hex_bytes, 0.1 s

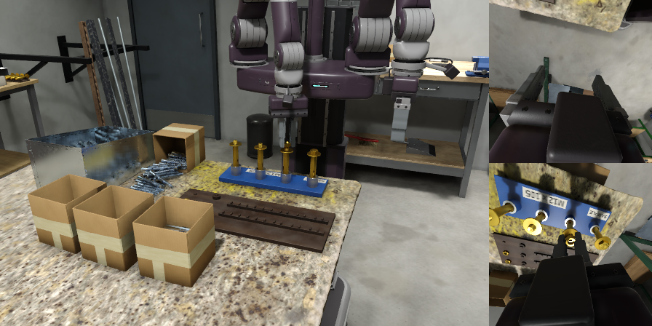R 108 374 1016, 0 100 -1, 100 0 8, 18. L 347 294 873, 0 100 0, 37 0 93, 94. Base. Camera 509, -1 39 92, 100 2 0

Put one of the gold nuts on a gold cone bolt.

805803811800800800E3380080080080080080000A800800800
